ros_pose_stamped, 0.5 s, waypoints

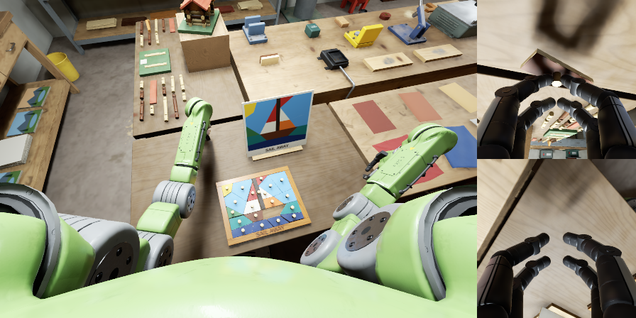R 384 -536 109, 0 0 -100, -82 57 0, 17, tips 18 -16 147, 18 17 146, -18 17 146, -18 -17 147. L 638 194 80, 40 22 -89, -49 87 0, 8, tips 18 12 146, 18 -12 146, -18 -8 145, -18 9 145. Base. Head 0 62. Camera 99 -1 780, 47 0 -88, 0 -100 0
right_pose: {position: {x: 0.3837, y: -0.5363, z: 0.1093}, orientation: {x: -0.463, y: 0.886, z: 0.002, w: 0.001}}
right_gripper: {position: 0.0170}
right_thumb: {thumb_x: 0.0184, thumb_y: -0.0164, thumb_z: 0.1466}
right_index: {index_x: 0.0184, index_y: 0.0166, index_z: 0.1465}
right_middle: {middle_x: -0.0184, middle_y: 0.0165, middle_z: 0.1463}
right_ring: {ring_x: -0.0184, ring_y: -0.0168, ring_z: 0.1465}
left_pose: {position: {x: 0.6382, y: 0.1945, z: 0.0804}, orientation: {x: -0.244, y: 0.941, z: 0.060, w: 0.227}}
left_gripper: {position: 0.0085}
left_thumb: {thumb_x: 0.0185, thumb_y: 0.0122, thumb_z: 0.1459}
left_index: {index_x: 0.0184, index_y: -0.0122, index_z: 0.1458}
left_middle: {middle_x: -0.0184, middle_y: -0.0083, middle_z: 0.1449}
left_ring: {ring_x: -0.0184, ring_y: 0.0087, ring_z: 0.1450}
base: {forward: 0.0000, left: 0.0000, turn_left: 0.000}
head: {pan: 0.005, tilt: 1.081}

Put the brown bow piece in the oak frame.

right_pose: {position: {x: 0.3831, y: -0.5363, z: 0.1096}, orientation: {x: -0.463, y: 0.886, z: 0.001, w: 0.001}}
right_gripper: {position: 0.0171}
right_thumb: {thumb_x: 0.0184, thumb_y: -0.0166, thumb_z: 0.1466}
right_index: {index_x: 0.0184, index_y: 0.0162, index_z: 0.1467}
right_middle: {middle_x: -0.0184, middle_y: 0.0166, middle_z: 0.1463}
right_ring: {ring_x: -0.0184, ring_y: -0.0166, ring_z: 0.1467}
left_pose: {position: {x: 0.5558, y: 0.1106, z: 0.0824}, orientation: {x: 0.067, y: 0.970, z: -0.017, w: 0.231}}
left_gripper: {position: 0.0000}
left_thumb: {thumb_x: 0.0185, thumb_y: 0.0071, thumb_z: 0.1449}
left_index: {index_x: 0.0184, index_y: -0.0052, index_z: 0.1438}
left_middle: {middle_x: -0.0184, middle_y: -0.0053, middle_z: 0.1434}
left_ring: {ring_x: -0.0184, ring_y: 0.0057, ring_z: 0.1440}
base: {forward: 0.0000, left: 0.0001, turn_left: 0.000}
head: {pan: 0.007, tilt: 1.079}
